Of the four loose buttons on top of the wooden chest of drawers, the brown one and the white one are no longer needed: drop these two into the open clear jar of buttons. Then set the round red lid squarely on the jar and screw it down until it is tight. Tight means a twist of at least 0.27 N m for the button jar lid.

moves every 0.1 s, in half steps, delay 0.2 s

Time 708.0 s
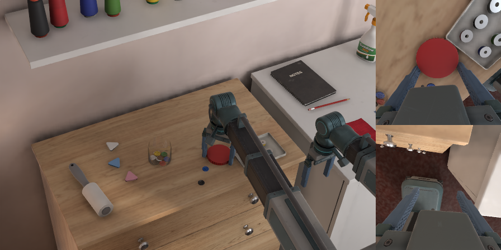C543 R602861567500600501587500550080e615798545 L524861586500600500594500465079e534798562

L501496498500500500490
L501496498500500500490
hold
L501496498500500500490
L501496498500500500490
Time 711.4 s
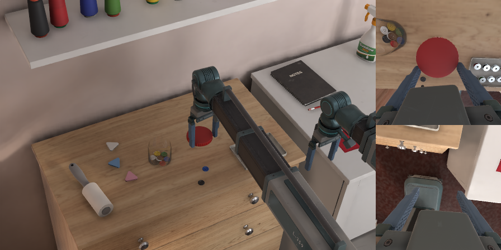C543 R602842567500600501587500550080e615779545 L510842588502600495573502569077e519779569

L464496502494418506500
L463494504494418506500
L463494504494418506500
L464494502493418508500
L464494502493418508500
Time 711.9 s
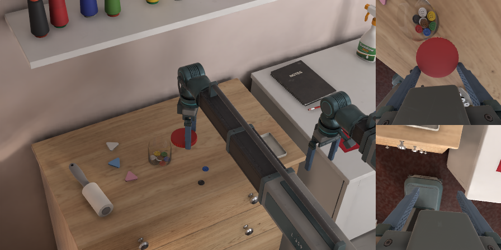C543 R602842567500600501587500550080e615779545 L500841589503600491511509599077e511779572

L466494503495418509500
L466494503494418510500
L464494502494418510500
L461494503494418510500
L464494502493418512500
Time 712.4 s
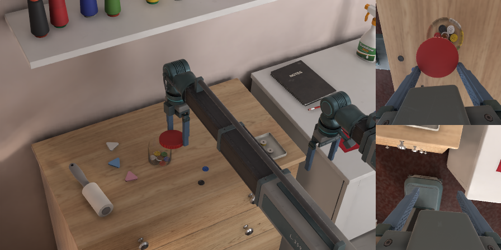C543 R602842567500600501587500550080e615779545 L490841590504599487438513577077e501779577

L466494503493418512500
L464494502493418512500
L464494502493422512500
L471494502493436512500
L481494500495454509500
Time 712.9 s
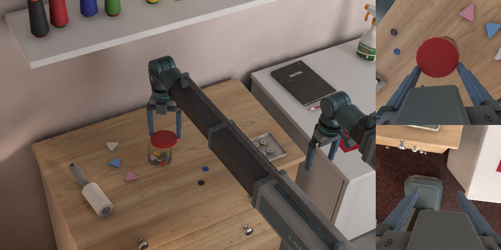C543 R602842567500600501587500550080e615779545 L480841592505598483401507510077e491779581

L491494499497476505500
L498496499499492502500
hold
hold
hold
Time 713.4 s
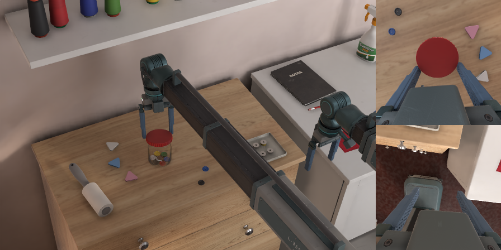C543 R602842567500600501587500550080e615779545 L475840592505598480403500474077e487779583

hold
R501500498 L501498498
R501502498 L501502498
R501504498 L501504498
R501504498 L501504498
R501506498 L501504498
R501506498 L501504498
